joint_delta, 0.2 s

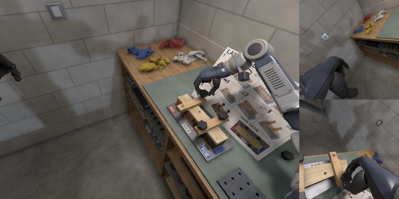R joints 46 75 -60 66 92 -86 -50, 575 -241 162, 1 1 -100, 41 91 1, 28, tips 16 23 125, 23 67 125, 7 66 125, -10 42 56, -22 42 51. L joints 89 97 -49 103 96 -92 18, 402 382 342, 0 0 -100, -100 0 0, 44, tips 15 -6 124, 15 -87 125, 6 -44 74, -10 -40 66, -21 -39 59. Torso joints 589. Base. Head 0 46. Camera 114 0 591, 69 0 -72, 0 -100 0

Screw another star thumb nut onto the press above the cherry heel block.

R500500500500500500500485t503523494i499490498m499487495r500500500l501499501 Li500500500m500500500r500500500l500500500 B500500500
